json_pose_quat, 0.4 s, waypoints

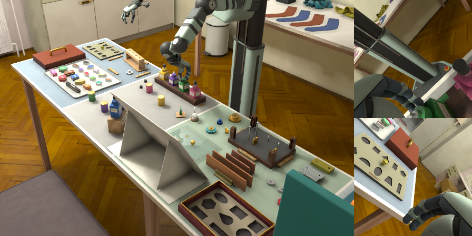R 473 -486 116, 9 -2 -100, 99 -8 9, 24, tips 12 21 105, 20 57 106, 5 58 106, -8 34 55. L 462 296 85, 0 0 -100, 92 38 1, 21, tips 12 -22 104, 20 -55 106, 5 -56 106, -9 -36 46. Base. Camera 1173 1754 942, -35 -75 -56, -91 42 0
{"right": {"position": [0.473, -0.486, 0.116], "rotation": [0.040, 0.734, 0.677, 0.026], "gripper": 0.024, "thumb": [0.012, 0.021, 0.105], "index": [0.020, 0.057, 0.106], "middle": [0.005, 0.058, 0.106], "ring": [-0.008, 0.034, 0.055]}, "left": {"position": [0.462, 0.296, 0.085], "rotation": [0.001, 0.556, 0.831, 0.003], "gripper": 0.021, "thumb": [0.012, -0.022, 0.104], "index": [0.020, -0.055, 0.106], "middle": [0.005, -0.056, 0.106], "ring": [-0.009, -0.036, 0.046]}, "base": [0.000, 0.000, 0.000]}

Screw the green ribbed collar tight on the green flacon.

{"right": {"gripper": 0.025, "middle": [0.005, 0.059, 0.106]}, "left": {"position": [0.462, 0.296, 0.089], "rotation": [0.000, 0.344, 0.939, 0.004], "gripper": 0.037, "thumb": [0.012, -0.014, 0.104], "index": [0.020, -0.064, 0.105], "middle": [0.005, -0.064, 0.105], "ring": [-0.009, -0.035, 0.050]}}
